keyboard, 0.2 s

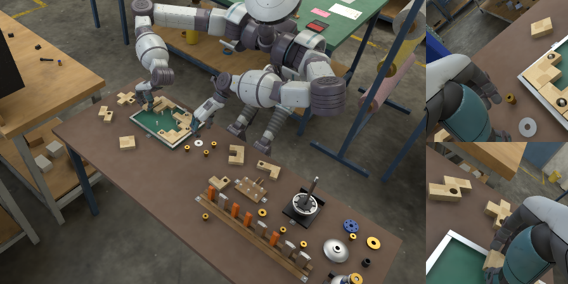R -269 1183 1327, 0 100 -1, -76 0 65, 28, tips 22 31 153, 30 80 154, 6 81 154. L 21 1128 1118, 0 100 0, 76 0 65, 49, tips 21 -23 153, 30 -92 155, 5 -92 155. Base. Camera 1243, 4 73 68, 100 -6 0

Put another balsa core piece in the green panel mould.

R> f5 x15
